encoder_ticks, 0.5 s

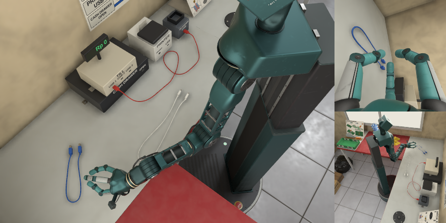R joints -30 6 103 -13 -53 72, 594 157 906, 96 -26 -13, -10 -71 69, 26, tips 0 -21 152, 18 11 152, -19 11 152. Torso joints 634. Base. Camera 306 487 1918, -2 -50 -87, -100 9 -3
1704,2119,3215,1901,1445,2870,26,0,-21,152,18,11,152,-19,11,152,634,0,0,2048

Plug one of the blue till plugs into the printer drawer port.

1697,2206,3165,1789,1349,3145,26,0,-21,152,18,11,152,-19,11,152,634,0,0,2048
